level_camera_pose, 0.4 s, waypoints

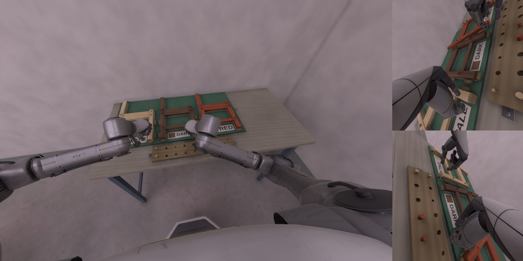R -12 570 437, 15 96 21, -77 -2 64, 10, tips 16 32 134, 16 69 135, 7 47 80, -11 44 72. L -276 569 440, -22 96 15, -49 3 -87, 10, tips 15 -32 134, 16 -68 135, 7 -47 80, -11 -43 71. Base. Camera 638, 0 77 64, 100 0 0
R497643359515596521423498564010t500500500i500500500m500500500r500500500 L431642360478596515451503413010t500500500i500500500m500500500r500500500 B500500500

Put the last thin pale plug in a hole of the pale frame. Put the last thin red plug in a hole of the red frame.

R498649346517595526416500554010t500499500 L445649349476595520436500423010t500501500 B500501500
